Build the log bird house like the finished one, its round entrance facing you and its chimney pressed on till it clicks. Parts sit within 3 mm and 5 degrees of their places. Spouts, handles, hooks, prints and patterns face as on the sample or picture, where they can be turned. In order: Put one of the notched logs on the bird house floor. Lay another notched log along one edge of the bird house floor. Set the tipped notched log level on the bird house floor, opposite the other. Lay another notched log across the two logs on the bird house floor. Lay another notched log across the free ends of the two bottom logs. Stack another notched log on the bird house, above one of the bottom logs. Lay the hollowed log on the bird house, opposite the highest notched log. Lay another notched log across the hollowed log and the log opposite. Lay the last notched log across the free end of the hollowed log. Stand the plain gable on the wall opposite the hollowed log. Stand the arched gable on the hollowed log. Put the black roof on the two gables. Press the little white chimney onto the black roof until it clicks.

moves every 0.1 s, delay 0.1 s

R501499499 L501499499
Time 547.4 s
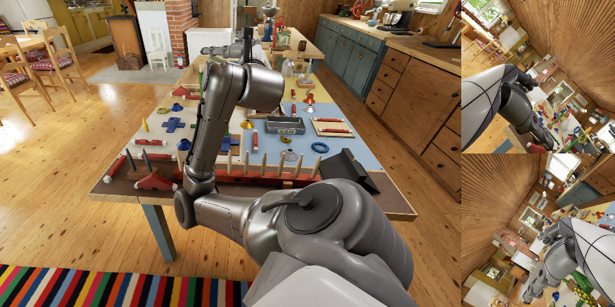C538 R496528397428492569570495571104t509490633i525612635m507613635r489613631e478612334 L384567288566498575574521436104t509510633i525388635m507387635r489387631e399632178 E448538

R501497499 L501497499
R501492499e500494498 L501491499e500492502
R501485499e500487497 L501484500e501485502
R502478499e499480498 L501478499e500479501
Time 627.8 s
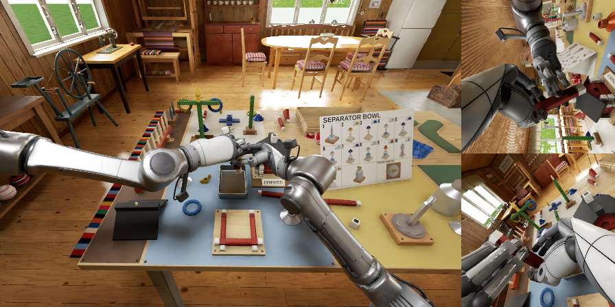C538 R505599370405527516521517596033t514526634i526575635m507575636r489544568e590633279 L500589371523539589406532510013t516466634i526437636m507437636r489453560e384548313 E500538

R512496497 Lt501478493
R518494496r500500501 Lt501479493
R522492496e521492498 Lt501479493
R523493496e523491497 Lt501478492
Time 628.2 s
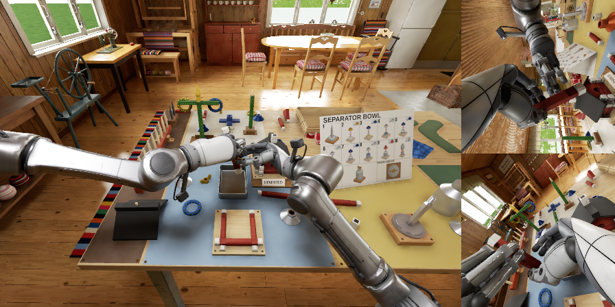C538 R509598369405527516521517596034t514526634i526575635m507575636r489543571e594632277 L500589371523539589406533510013t516466634i526437636m507437636r489453560e384548313 E500538

R524494496 Lt501478492
R529494496 Lt501478492
R537495496 Lt501478493
R542496497 Lt501479493
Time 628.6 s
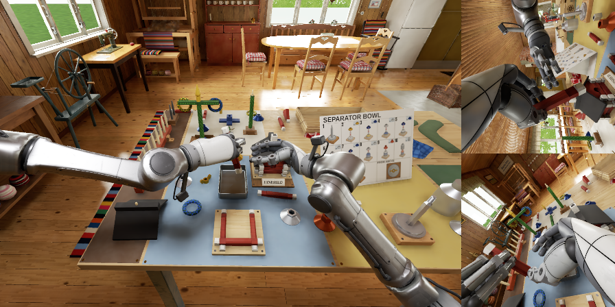C538 R520595368405527516521517596034t514526634i526575635m507575636r489544571e605628274 L500589371523539589406532510013t516466634i526437636m507437636r489453560e384548313 E500538

R545495497 Lt501479493
R545495497 Lt501478492
R542496497 Lt501478492
R533496497 Lt501478493
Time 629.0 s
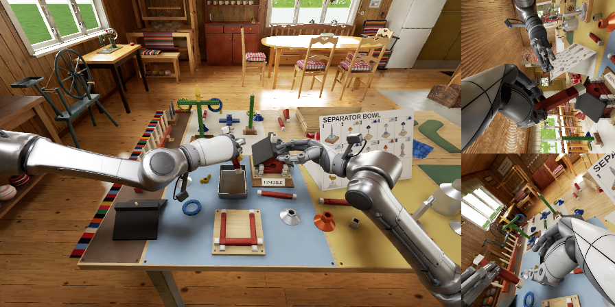C538 R539593367405527516521517596034t514526634i526575635m507575636r489544571e619621266 L500589371523539589406532510013t516466634i526437636m507437636r489453560e384548313 E500538

R523497498 Lt501478493
R513498499 Lt501478493
Lt501478492
Lt501478492
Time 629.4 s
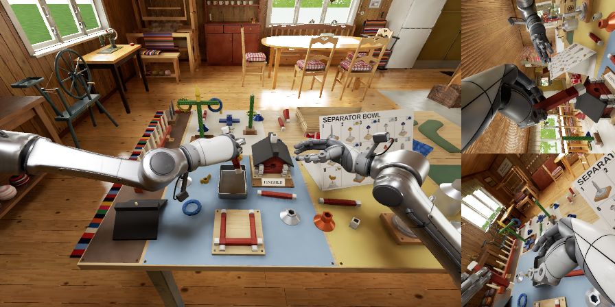C538 R551592366405527516521517596034t514526634i526575635m507575636r489544571e627616261 L500589371523539589406532510013t516466634i526437636m507437636r489453560e383548313 E500538

Lt501478492
R499499498 Lt501478493
L500500498498499500500t501478493
L500504498496496500500t501478493
